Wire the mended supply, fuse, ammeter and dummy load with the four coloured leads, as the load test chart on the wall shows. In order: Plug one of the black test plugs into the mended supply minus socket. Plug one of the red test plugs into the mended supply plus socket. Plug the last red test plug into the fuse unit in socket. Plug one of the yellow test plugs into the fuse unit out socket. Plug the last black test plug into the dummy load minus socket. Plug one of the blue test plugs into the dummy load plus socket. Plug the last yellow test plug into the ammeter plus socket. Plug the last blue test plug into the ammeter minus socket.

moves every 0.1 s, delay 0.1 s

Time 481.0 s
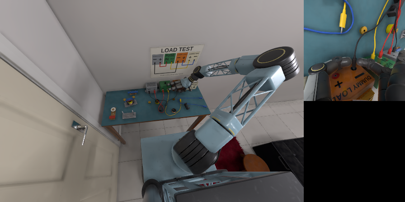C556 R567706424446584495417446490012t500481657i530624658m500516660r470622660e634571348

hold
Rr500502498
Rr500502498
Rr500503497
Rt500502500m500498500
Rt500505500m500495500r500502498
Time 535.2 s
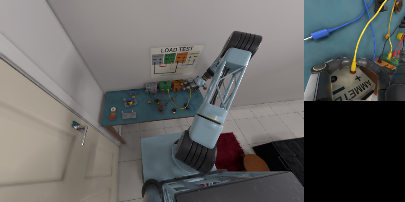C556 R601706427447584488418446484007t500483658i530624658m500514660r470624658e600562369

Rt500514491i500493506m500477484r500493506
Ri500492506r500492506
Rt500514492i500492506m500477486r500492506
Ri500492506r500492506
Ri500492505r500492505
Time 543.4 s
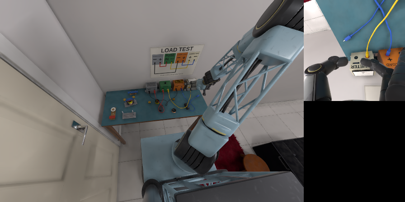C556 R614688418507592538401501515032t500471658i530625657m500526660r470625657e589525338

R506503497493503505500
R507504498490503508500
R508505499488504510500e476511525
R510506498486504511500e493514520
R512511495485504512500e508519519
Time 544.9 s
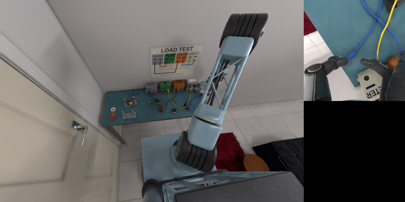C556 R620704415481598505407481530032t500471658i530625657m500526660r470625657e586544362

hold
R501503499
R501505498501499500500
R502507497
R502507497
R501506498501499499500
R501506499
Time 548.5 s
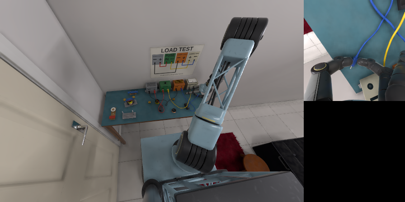C556 R621711413482598506406481528009t500485658i530625657m500517660r470625657e590548363

Rt500507494i500494505m500483490r500493506
Rt500512491i500493506m500476485
R501502499i500492506r500492506
R501503499t500514491i500492506m500478487r500492506
Ri500492506r500492506
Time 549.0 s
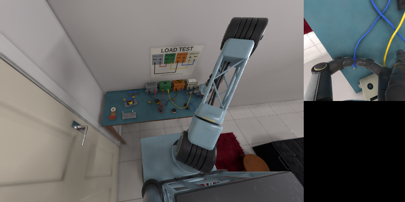C556 R621711413482598506406481528005t500486657i530616664m500514659r470616664e590548363

Rt500514491i500492505m500477487r500492505
Ri500492505r500492505
R501504499i500492505r500492505
Ri500492505m500477486r500492505
Ri500492504r500492505
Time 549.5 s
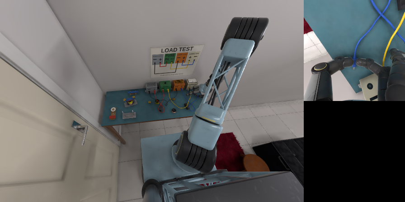C556 R621711413482598506406481528005t500486657i530604672m500514659r470609669e590547363

R500504496
R498504492i500496502r500492505
R495504488i500497501r500492505
R494504485t500515491m500476485
R494504485
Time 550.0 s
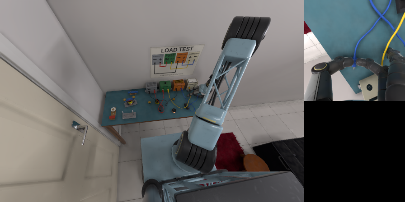C556 R620711411482598506406481528005t500486658i530596676m500514659r470602673e590546362

R495504486
R496504490
hold
hold
hold
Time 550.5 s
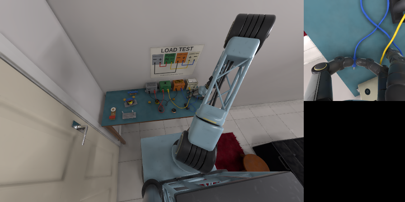C556 R618711407482598506406481528004t500486658i530595676m500514659r470599675e591544360

Ri500511495r500509494
Ri500515492r500514491
Ri500515492r500514491
Ri500514491r500514490
Ri500514490r500513489
Ri500512491r500511490
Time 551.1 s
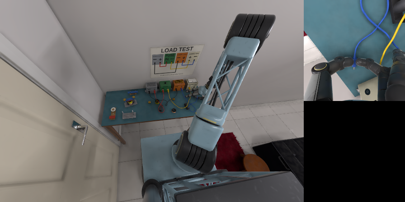C556 R618711407482598506406481528004t500486658i530617663m500514659r470619661e591544360

Ri500509492r500507494
Rr500503498
hold
hold
R500496498500498502500
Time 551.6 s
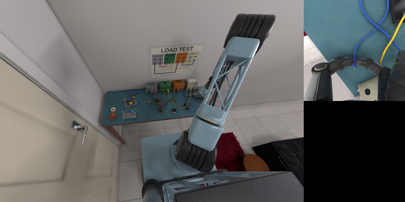C556 R618711407482598506406481528004t500486658i530623659m500514659r470626656e591544360

R500489498500496503500
R502480502500493506500
R501477507500490510500
R501482515500485514500e518508498
R501492521500482518500e526522506
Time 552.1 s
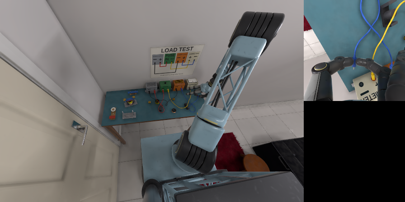C556 R617702409470595503406469514004t500486658i530623658m500513660r470626656e595543357

R501499525500481519500e530532511
R501501525501482518500e529536513
R499504523501486514500
R498508522501491509500
R498511518500496505500
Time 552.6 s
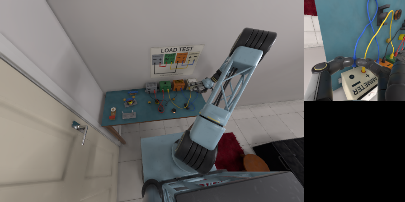C556 R616703421448585491416447490004t500486658i530623658m500513660r470626656e606560364

R499510513
R500507507
hold
hold
hold
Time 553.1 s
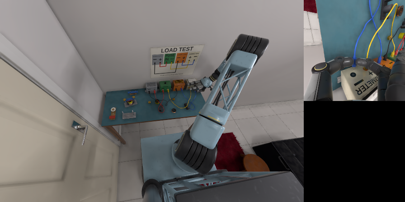C556 R616705424446584491417445489004t500486658i530623658m500513660r470626656e607564366

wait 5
R501501500
R501500503501500500500
R501500505
R502500505
R501500504
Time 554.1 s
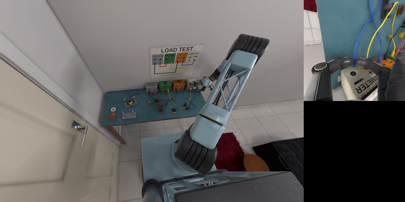C556 R616705426446584491417446489004t500486658i530623658m500513660r470626656e607565366

R501500505501500500500
R501500505
R501501504
R500501504
R500501503
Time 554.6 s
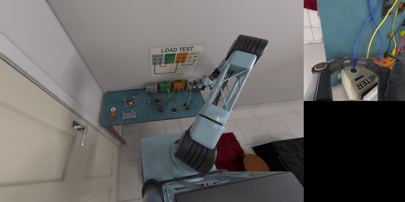C556 R616705428446584492417446488004t500486658i530623658m500513660r470626656e607565367

R500500504
R501501500
hold
hold
R501500499
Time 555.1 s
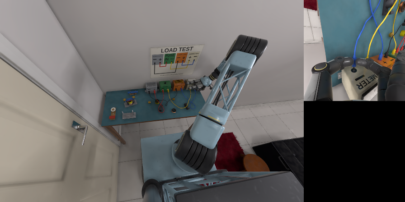C556 R616705428446584492417446488004t500486659i530623658m500513660r470626656e607565367

hold
hold
R501501501
hold
R500501503
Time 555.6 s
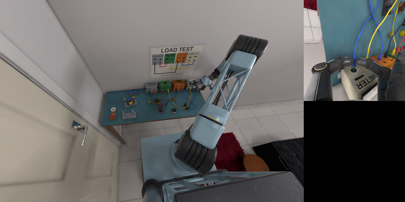C556 R616705428446584492417446488004t500486659i530623658m500513660r470626656e607565367

hold
hold
R501500501
R501500499
R502499498
R503499499
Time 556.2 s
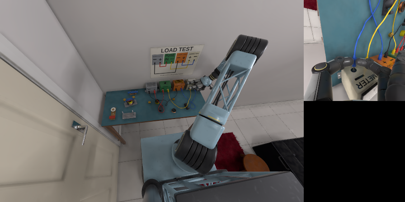C556 R616705428446584492417446488004t500486659i530624658m500513660r470626656e607565366

R504499499
hold
hold
hold
hold
R500501501
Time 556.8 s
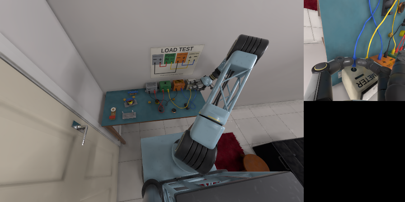C556 R616704428446584492417446488004t500486659i530624658m500513660r470626656e608565366

R500501502
R500501503
R501501502
R501501502
R501501503
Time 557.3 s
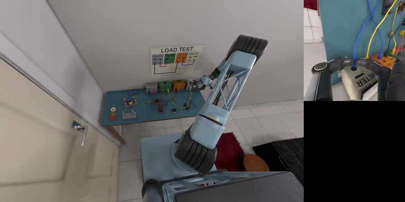C556 R616704429446584492417446488004t500486659i530624658m500513660r470626656e608566367

R500501504
R500501504
R500500504
R501501504
R501501504
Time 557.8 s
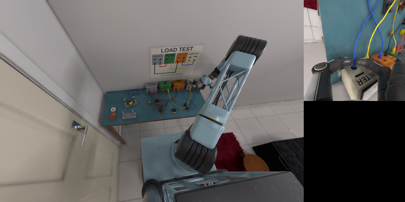C556 R616704430446584492417446488004t500486659i530624658m500513660r470626656e607566367

R500501505
R501501500
R501501499
hold
hold
